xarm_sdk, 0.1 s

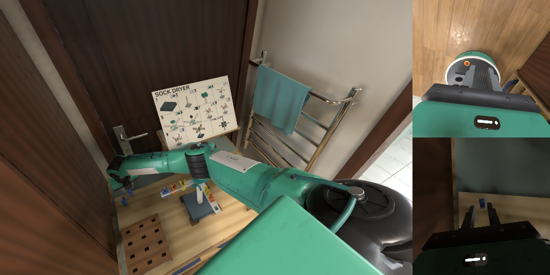R 743 -51 894, 24 3 -97, 6 -100 -1, 28. L 5 402 704, 0 0 -100, 100 3 0, 30. Base. Head -38 42. Camera 120 -51 1658, 59 -46 -66, -61 -79 0
right.set_servo_cartesian([742.9, -50.5, 893.8, -179.3, -14.0, 3.5])
right.set_gripper_position(219)
left.set_servo_cartesian([4.7, 402.1, 703.8, -179.9, 0.1, 91.6])
left.set_gripper_position(232)
base.move(0.0, 0.0, 0.0)
head.move(-37.6, 41.5)

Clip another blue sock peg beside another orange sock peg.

right.set_servo_cartesian([746.1, -52.3, 880.6, -179.3, -14.3, 3.7])
left.set_servo_cartesian([4.8, 402.2, 703.7, -179.9, 0.1, 91.6])
base.move(0.2, -0.1, 0.0)
head.move(-37.5, 41.6)
